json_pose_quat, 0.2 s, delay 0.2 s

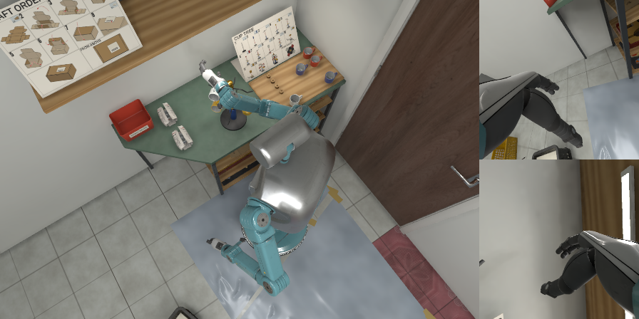R 557 -320 1240, 42 -79 -45, 82 12 56, 69, tips 15 5 124, 23 89 125, 7 89 126. L 189 360 734, 0 0 -100, -100 0 0, 96, tips 15 12 123, 21 -106 124, 4 -106 125. Base. Camera -56 476 2586, 19 -31 -93, -89 -46 -3
{"right": {"position": [0.557, -0.320, 1.240], "rotation": [0.514, 0.654, 0.545, -0.106], "gripper": 0.069, "thumb": [0.015, 0.005, 0.124], "index": [0.023, 0.089, 0.125], "middle": [0.007, 0.089, 0.126]}, "left": {"position": [0.189, 0.360, 0.734], "rotation": [0.000, 0.707, -0.707, -0.001], "gripper": 0.096, "thumb": [0.015, 0.012, 0.123], "index": [0.021, -0.106, 0.124], "middle": [0.004, -0.106, 0.125]}, "base": [0.000, 0.000, 0.000]}

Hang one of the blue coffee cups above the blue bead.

{"right": {"gripper": 0.070, "thumb": [0.015, 0.004, 0.124]}, "base": [-0.015, -0.027, 0.000]}
